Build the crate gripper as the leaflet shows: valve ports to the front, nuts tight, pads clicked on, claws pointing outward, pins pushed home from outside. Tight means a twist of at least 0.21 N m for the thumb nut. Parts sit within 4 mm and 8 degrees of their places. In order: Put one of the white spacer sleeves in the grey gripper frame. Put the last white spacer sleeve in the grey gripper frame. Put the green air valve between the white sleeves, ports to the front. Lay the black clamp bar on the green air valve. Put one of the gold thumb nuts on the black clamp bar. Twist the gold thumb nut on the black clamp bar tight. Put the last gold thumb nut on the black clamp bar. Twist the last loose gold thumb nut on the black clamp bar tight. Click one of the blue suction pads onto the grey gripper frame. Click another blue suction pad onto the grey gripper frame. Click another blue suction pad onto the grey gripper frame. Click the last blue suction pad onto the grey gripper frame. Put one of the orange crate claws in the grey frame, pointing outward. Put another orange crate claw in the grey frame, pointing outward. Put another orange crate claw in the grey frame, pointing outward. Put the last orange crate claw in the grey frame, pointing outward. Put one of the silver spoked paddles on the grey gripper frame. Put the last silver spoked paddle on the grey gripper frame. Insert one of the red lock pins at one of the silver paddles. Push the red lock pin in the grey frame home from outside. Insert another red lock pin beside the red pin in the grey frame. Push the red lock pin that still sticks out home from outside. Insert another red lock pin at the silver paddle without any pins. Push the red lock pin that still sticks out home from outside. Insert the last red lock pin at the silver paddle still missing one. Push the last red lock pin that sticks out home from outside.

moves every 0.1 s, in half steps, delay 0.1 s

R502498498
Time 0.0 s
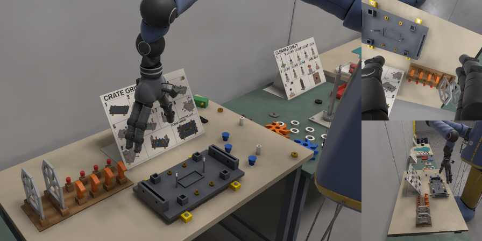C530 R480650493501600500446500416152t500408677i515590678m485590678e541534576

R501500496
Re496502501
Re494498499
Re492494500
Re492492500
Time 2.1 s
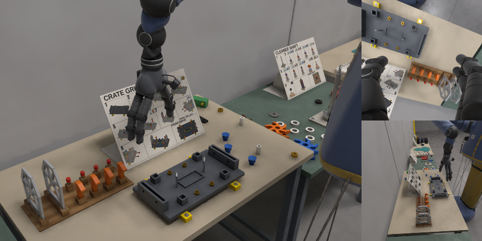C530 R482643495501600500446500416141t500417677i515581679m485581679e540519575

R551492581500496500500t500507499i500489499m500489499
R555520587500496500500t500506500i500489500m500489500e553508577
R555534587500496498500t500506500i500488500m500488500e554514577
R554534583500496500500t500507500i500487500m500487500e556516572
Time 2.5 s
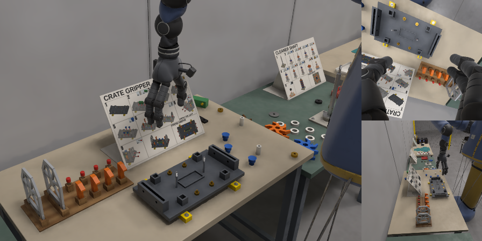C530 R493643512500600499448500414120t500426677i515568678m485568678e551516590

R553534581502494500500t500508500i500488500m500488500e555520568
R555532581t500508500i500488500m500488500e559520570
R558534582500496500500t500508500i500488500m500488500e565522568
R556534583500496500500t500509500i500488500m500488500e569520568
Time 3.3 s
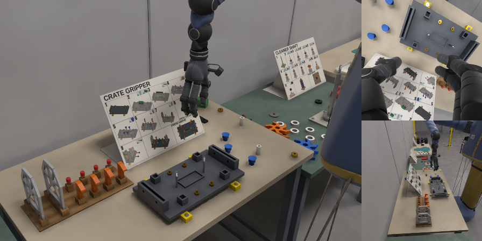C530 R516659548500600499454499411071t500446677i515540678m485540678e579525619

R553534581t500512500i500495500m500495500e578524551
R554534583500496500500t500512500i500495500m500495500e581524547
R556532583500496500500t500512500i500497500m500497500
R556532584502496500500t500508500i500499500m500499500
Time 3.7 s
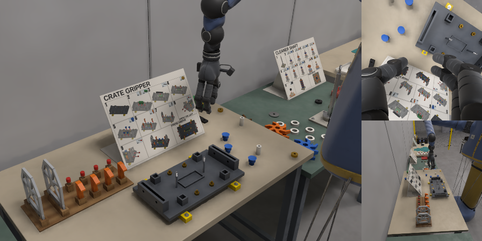C530 R528667567500600499458499409048t500460677i515531678m485531678e596531631

R556534583502496500500t500506499i500494499m500494499e586526540
R554534583500494500500t500503500i500499500m500499500e586520533
R554532583t500505499i500496499m500496499e593536534
R554532583502496502500t500513497i500492498m500492498
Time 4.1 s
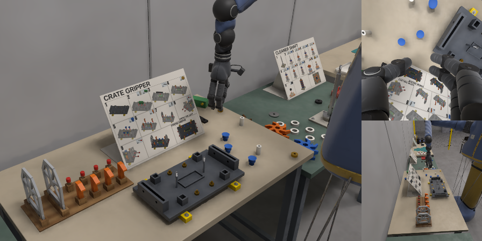C530 R540674585500600498461498408037t500468676i515527678m485527678e615535639

R556534583502496502500t500502500i500499500m500499500e598554529
R556534583502496500500i500503501m500503501e601558526
R556532583502496500500e591544518
R554532585502496500500e586526513
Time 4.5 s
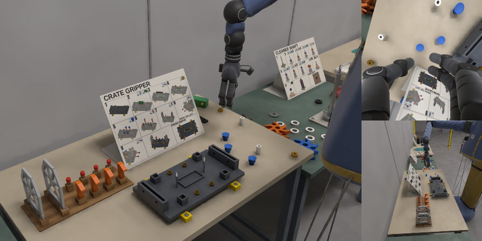C530 R552682603500600499464498407032t500472676i515526678m485526678e636546645

R554532583500496500500e579520508
R554534583500496500500e581536506
R553538581502496502500e582550504
R553546577502496502500e567544500
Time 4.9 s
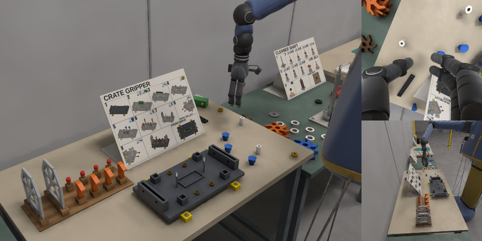C530 R563690621500600498467498406035t500470676i515528678m485528678e653551647

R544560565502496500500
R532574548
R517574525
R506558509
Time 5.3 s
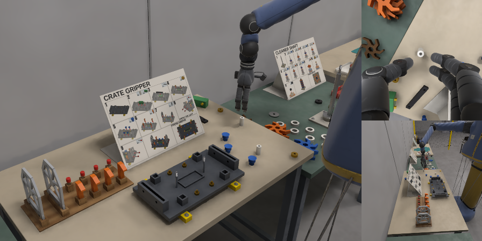C530 R572704634500600498469498405035t500470676i515528678m485528678e663560647

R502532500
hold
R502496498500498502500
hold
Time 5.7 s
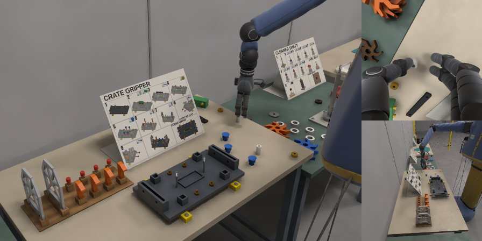C530 R572711635500600499469499405035t500470676i515528678m485528678e662563647

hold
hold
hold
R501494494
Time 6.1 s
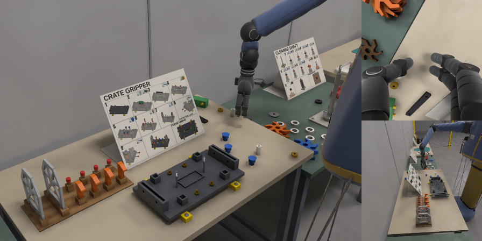C530 R572711635499600499470498405035t500470676i515528678m485528678e662563647

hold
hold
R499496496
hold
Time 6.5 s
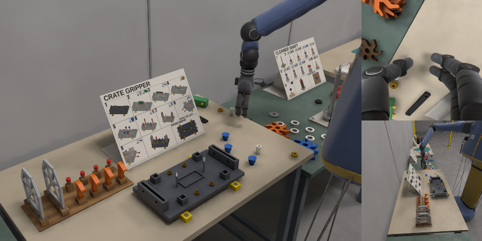C530 R573710635499600499470498405035t500470676i515528678m485528678e662563647

hold
R499470504500496500500e500486500
R493448518500488500500e508472500
R479450545500468500500e490476500
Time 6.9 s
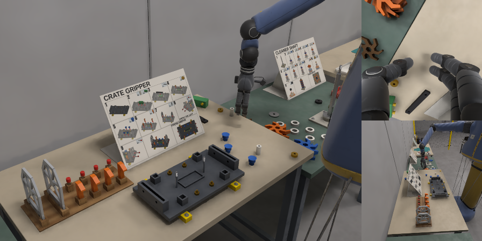C530 R572707636499600498472498404035t500470676i515528678m485528678e662562647

R466472572502448500500e476498501
R458494586502440500500e462512502
R464516581502446498500e453520499
R476534554502464500500e455520501
